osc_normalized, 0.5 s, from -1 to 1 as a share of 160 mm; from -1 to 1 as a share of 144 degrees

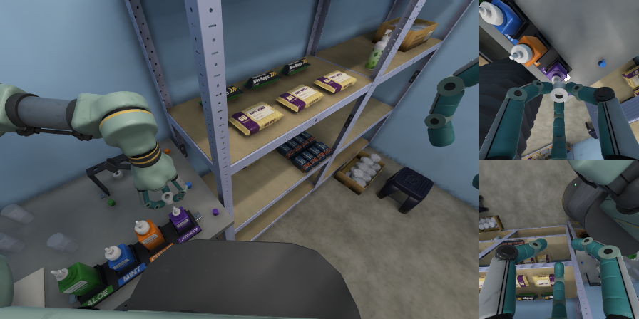R 228 -220 1315, 0 0 -100, -8 100 0, 45, tips 0 -31 147, 26 15 146, -26 15 146. L 338 196 1014, -3 0 -100, 88 47 -2, 23, tips 0 20 146, 17 -9 145, -17 -10 146. Base. Camera 102 3 1444, 65 2 -76, 4 -100 0

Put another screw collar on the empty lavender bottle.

[0.000, 0.000, 0.000, 0.000, 0.000, 0.000, 0.37, 0.000, 0.000, 0.000, 0.000, 0.000, 0.000, 0.000, 0.000, 0.000, -0.015, -0.011, -0.131, 0.000, 0.002, 0.027, 0.88, 0.000, 0.000, 0.000, 0.000, 0.000, 0.000, 0.000, 0.000, 0.000, 0.000, 0.000, 0.000]
